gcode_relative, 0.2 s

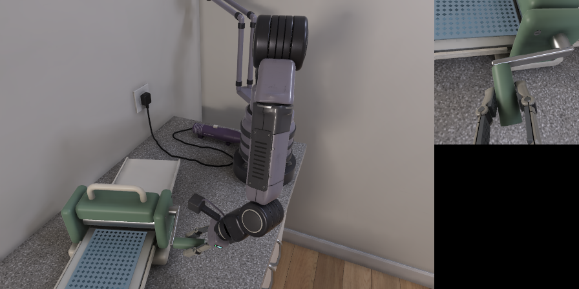R 337 280 97, 50 -50 -71, -40 -86 32, 23. Camera 446 690 617, -32 -78 -54, -93 37 0

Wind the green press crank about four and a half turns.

G91 G1 X0.5 Y0.6 Z28.3 A0.0 B0.0 C0.0 S18.1
